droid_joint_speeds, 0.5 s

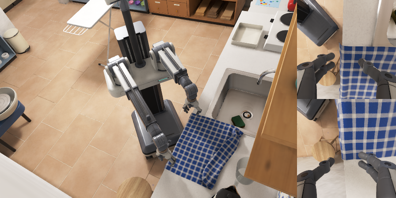R joints -8 91 267 0 -86 -37, 751 -67 968, 9 1 -100, 70 71 7, 55, tips 0 -37 145, 12 35 147, -12 35 147. L joints 6 92 8 0 -92 -141, 478 218 968, 0 1 -100, 71 70 1, 54, tips 0 36 145, 12 -35 147, -12 -35 146. Torso joints 689. Camera 1329 -107 2336, -62 4 -78, 28 94 -17

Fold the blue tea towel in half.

[-0.08, -0.08, 0.000, -0.25, 0.03, 0.10, 0.57, 0.000, 0.000, 0.000, 0.000, 0.000, 0.000, 0.000, 0.000, 0.000, 0.00, -0.14, 0.006, 0.08, 0.05, 0.00, 0.57, 0.000, 0.000, 0.000, 0.000, 0.000, 0.000, 0.000, 0.000, 0.000, 0.000]
